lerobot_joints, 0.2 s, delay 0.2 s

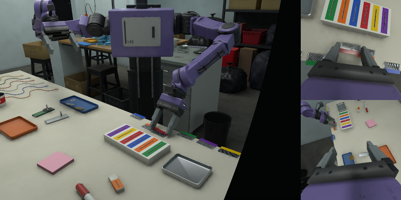R joints 146 98 54 128 84 73 -31, 469 -283 278, 55 49 -67, 68 -73 3, 94. L joints 86 38 72 85 70 34 8, 646 99 19, 49 -42 -76, -63 -78 2, 64. Torso joints 711. Camera 1421 99 461, -92 -4 -39, -4 100 -2
{"right_j1.pos": 145.7, "right_j2.pos": 97.6, "right_j3.pos": 54.1, "right_j4.pos": 127.9, "right_j5.pos": 83.7, "right_j6.pos": 72.6, "right_j7.pos": -31.0, "right_grip.pos": 100, "left_j1.pos": 86.0, "left_j2.pos": 37.5, "left_j3.pos": 71.6, "left_j4.pos": 85.1, "left_j5.pos": 69.7, "left_j6.pos": 34.1, "left_j7.pos": 8.1, "left_grip.pos": 68, "t1.pos": 710.5}

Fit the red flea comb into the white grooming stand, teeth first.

{"right_j1.pos": 145.7, "right_j2.pos": 97.6, "right_j3.pos": 54.1, "right_j4.pos": 128.0, "right_j5.pos": 83.7, "right_j6.pos": 72.6, "right_j7.pos": -31.0, "right_grip.pos": 100, "left_j1.pos": 88.2, "left_j2.pos": 41.2, "left_j3.pos": 70.7, "left_j4.pos": 90.6, "left_j5.pos": 66.0, "left_j6.pos": 35.5, "left_j7.pos": 11.5, "left_grip.pos": 63, "t1.pos": 710.5}
